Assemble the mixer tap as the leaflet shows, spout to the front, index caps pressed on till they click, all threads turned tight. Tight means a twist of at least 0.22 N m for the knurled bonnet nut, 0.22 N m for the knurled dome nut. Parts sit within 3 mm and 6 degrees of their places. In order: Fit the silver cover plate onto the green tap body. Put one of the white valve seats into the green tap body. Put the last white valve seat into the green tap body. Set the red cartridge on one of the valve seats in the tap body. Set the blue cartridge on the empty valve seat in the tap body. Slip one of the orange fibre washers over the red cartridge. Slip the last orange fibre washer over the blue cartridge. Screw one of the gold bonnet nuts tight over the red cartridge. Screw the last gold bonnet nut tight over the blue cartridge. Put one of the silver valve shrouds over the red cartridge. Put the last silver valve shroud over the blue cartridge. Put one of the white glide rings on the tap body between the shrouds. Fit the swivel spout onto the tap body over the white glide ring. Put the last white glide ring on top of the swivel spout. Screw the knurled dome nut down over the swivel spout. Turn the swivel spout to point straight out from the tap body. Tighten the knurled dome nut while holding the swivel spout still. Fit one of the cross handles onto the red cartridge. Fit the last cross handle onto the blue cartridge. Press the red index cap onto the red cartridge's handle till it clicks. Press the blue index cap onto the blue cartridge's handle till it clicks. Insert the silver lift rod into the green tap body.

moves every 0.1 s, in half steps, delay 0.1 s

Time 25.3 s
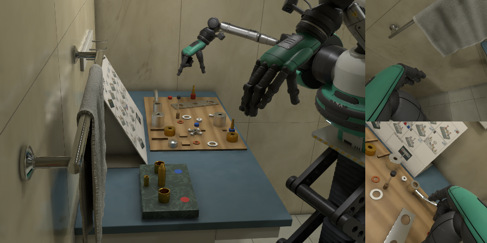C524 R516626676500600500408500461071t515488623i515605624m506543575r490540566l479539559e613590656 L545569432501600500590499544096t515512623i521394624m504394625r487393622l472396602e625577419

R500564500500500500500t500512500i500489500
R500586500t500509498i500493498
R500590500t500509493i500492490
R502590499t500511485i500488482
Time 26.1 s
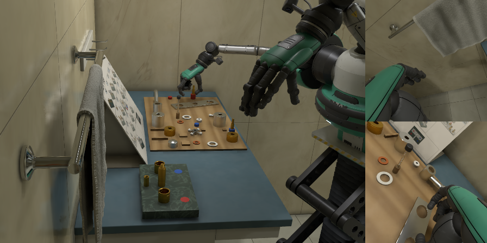C524 R516653677500600500408500460028t516517613i516578615m506544574r490540566l479539559e613596655 L545569432501600500590499544096t515512623i521394624m504394625r487393622l472396602e625577419

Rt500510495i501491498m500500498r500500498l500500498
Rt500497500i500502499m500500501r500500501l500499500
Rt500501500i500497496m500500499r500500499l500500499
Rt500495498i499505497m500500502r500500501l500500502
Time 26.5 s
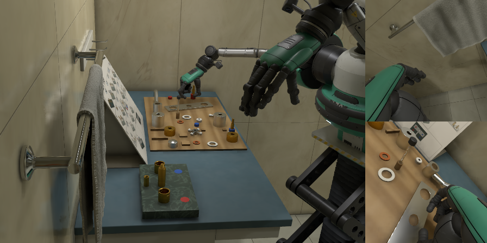C524 R516656677500600500408500460019t516523608i517571611m506543572r490540565l479539558e612597655 L545569432501600500590499544096t515512623i521394624m504394625r487393622l472396602e625577419

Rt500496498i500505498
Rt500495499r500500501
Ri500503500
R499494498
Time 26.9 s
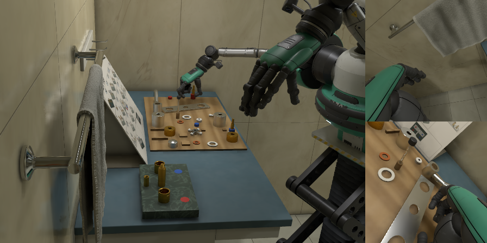C524 R516656677500600500408500461029t516517607i516578607m506543574r490540566l478539560e612597655 L545569432501600500590499544096t515512623i521394624m504394625r487393622l472396602e625577419

R496482495
R479480484
R457488465
R445502455500502500500
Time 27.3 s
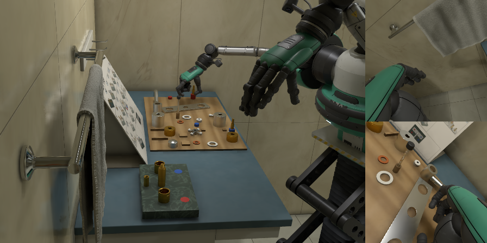C524 R514653675500600500408500461030t516516607i516579607m506543574r490540566l478539560e612596655 L545569432501600500590499544096t515512623i521394624m504394625r487393622l472396602e625577419

R448516456
R462526467500502500500
R481528483e485510496
R496522495
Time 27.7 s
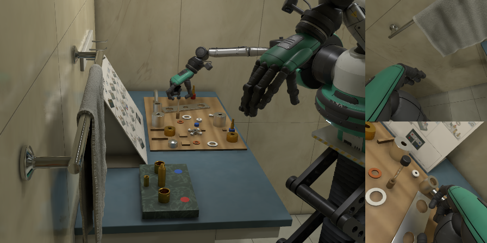C524 R504656667500600500408500462030t516515607i516579607m506543574r490540566l478539560e604594655 L544569432501600500590499544096t515512623i521394624m504394625r487393622l472396602e625577419

hold
R500502500
hold
hold
hold
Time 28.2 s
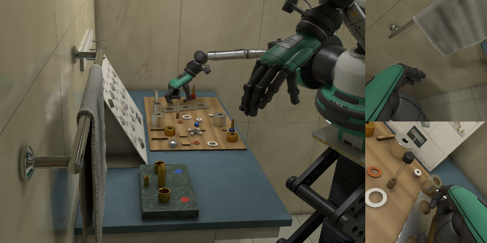C524 R503659666500600500408500462030t516515607i516579607m506543574r490540566l478539560e603596655 L545569432501600500590499544096t515512623i521394624m504394625r487393622l472396602e625577419

R502510499
R502520499
R502526499
R500526500
R500524500
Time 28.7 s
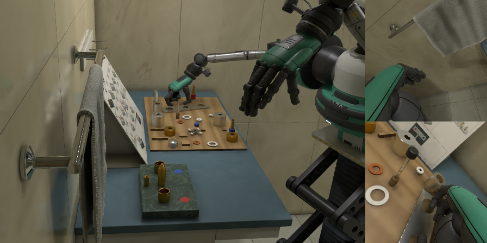C524 R503663666500600500408500462030t516515607i516579607m506543574r490540566l478539560e603596655 L545569432501600500590499544096t515512623i521394624m504394625r487393622l472396602e625577419

R500520500
R500512500
hold
hold
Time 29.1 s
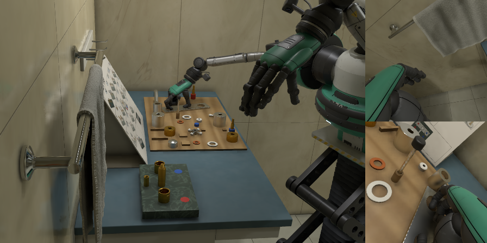C524 R503666666500600500408500462031t516515607i516579607m506543574r490540566l478539560e602597654 L545569432501600500590499544096t515512623i521394624m504394625r487393622l472396602e625577419

Ri500497500
Ri500495500
Ri500495500
Ri500495500
Rt500504500i500497499l501500499
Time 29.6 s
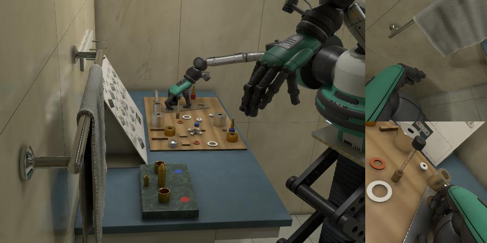C524 R503666666500600500408500462028t516515607i516574608m506543574r490540566l478539560e601597654 L545569432501600500590499544096t515512623i521394624m504394625r487393622l472396602e625577419

Rt501512498i502490496m500500497r500501498l501500497
Rt502520495i503484493r500500497
Rt502521494i503482492m500500497r500500497l501500497
Rt502522493i503480492m500500497r500500497l501500497
Rm500500497r500500497
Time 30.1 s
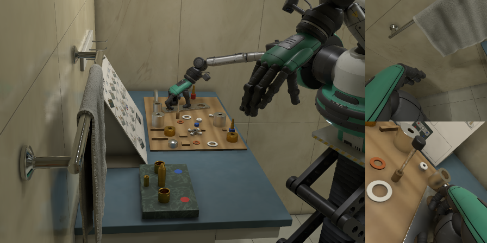C524 R503666666500600500408500462026t516517607i516574608m506544571r490540563l479539556e602597654 L545569432501600500590499544096t515512623i521394624m504394625r487393622l472396602e625577419

Rm500500497r500500497l500500498
Ri504479491m500500497r500500497l500500498
hold
Rm500500497r500501498l500501498
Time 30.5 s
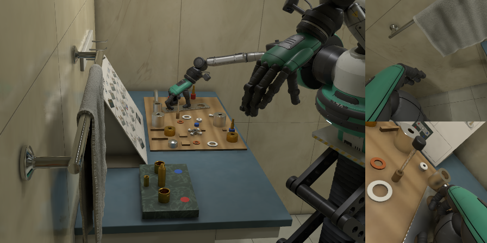C524 R503666666500600500408500462026t516518608i517574608m506544567r491540559l479539553e602597654 L545569432501600500590499544096t515512623i521394624m504394625r487393622l472396602e625577419

hold
R499502498
R499492498m500501498r499501499l500501499
R499478498
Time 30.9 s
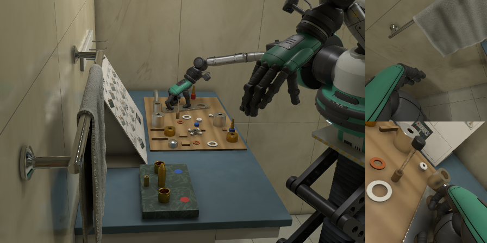C524 R503666666500600500408500462026t516518608i517574608m506544564r491541558l479540552e602597654 L545569432501600500590499544096t515512623i521394624m504394625r487393622l472396602e625577419

R500456500
R500436500r500501499l500501499
R502420499
R500410500
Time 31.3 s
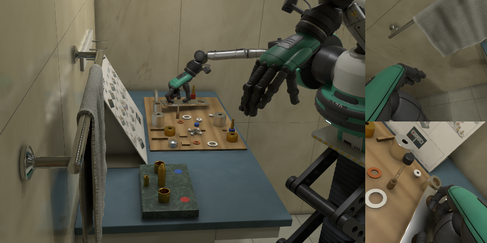C524 R503657666500600500408500462026t517518609i517574608m506545563r490542556l478542551e603595655 L545569432501600500590499544096t515512623i521394624m504394625r487393622l472396602e625577419

R499406494
R498410483e505490502
R500424462500492500500
R500442440500484500500
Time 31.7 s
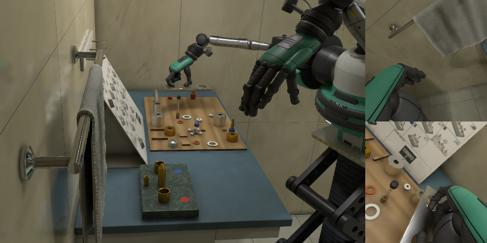C524 R503638664499600500408499461026t517518609i517574608m506545563r490542556l478542551e606592656 L545569432501600500590499544096t515512623i521394624m504394625r487393622l472396602e625577419

R501464424499480498500
R501484415499478498500
R502494412499478498500
R502498412500478500500
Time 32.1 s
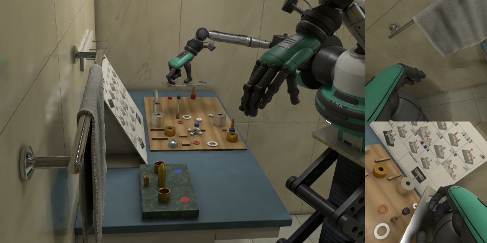C524 R503632648500600500414500448026t517518609i517574608m506545563r490542556l478542551e606591656 L545569432501600500590499544096t515512623i521394624m504394625r487393622l472396602e625577419

R502498412500480500500
R501498411499480498500e485500501
R500498411497478499500e478502495
R500498413498478501500e477500498
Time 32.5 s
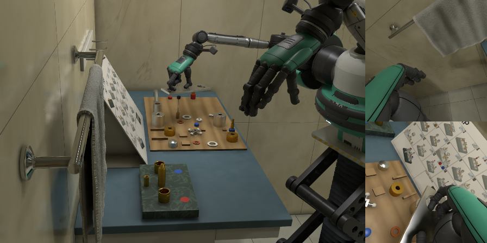C524 R503632629500600500423500436026t517518609i517574608m506545563r490542556l478542551e604590656 L545569432501600500590499544096t515512623i521394624m504394625r487393622l472396602e625577419

R502498412500478500500e474496497
R502496412500480500500
R502498412500480500500
R502498412500478500500
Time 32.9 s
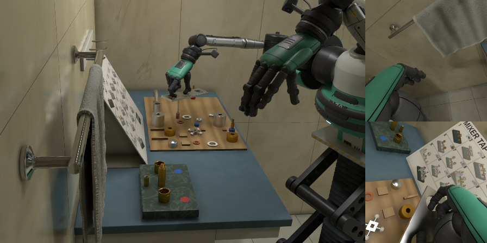C524 R503632611500600500434500425026t517518609i517574608m506545563r490542556l478542551e598589655 L545569432501600500590499544096t515512623i521394624m504394625r487393622l472396602e625577419

R502498412500478500500
R502498412499480498500
R500498413499480498500
R500498413498478501500
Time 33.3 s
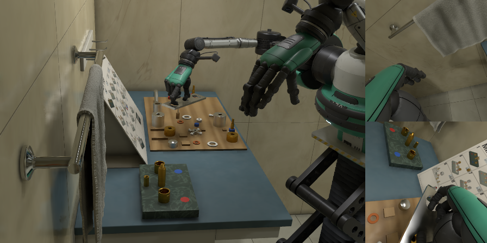C524 R503632592500600500446500416026t517518609i517574608m506545563r490542556l478542551e590587653 L545569432501600500590499544096t515512623i521394624m504394625r487393622l472396602e625577419

R502498412500478500500
R503498414500480500500
R500496413500480500500
R500498413500480500500
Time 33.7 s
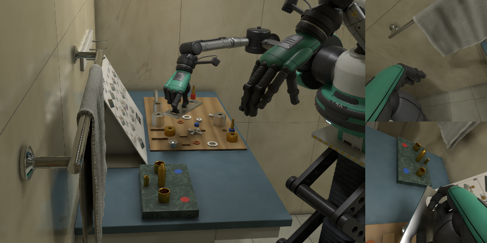C524 R503632574500600500460500408026t517518609i517574608m506545563r490542556l478542551e578584649 L545569432501600500590499544096t515512623i521394624m504394625r487393622l472396602e625577419

R502498412500478500500
R502498412498478501500
R500498413498480501500e442480457
R501498415500480500500t500521490i503480491r500501500
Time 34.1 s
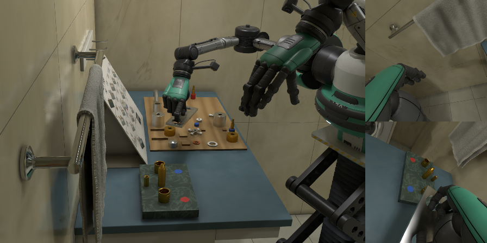C524 R504632555500600499475500403026t517518609i517574608m506545563r490542556l478542551e566582642 L545569432501600500590499544096t515512623i521394624m504394625r487393622l472396602e625577419

R501496415501480502500
R503502414500478500500
R501510415498476501500
R499524420498476501500
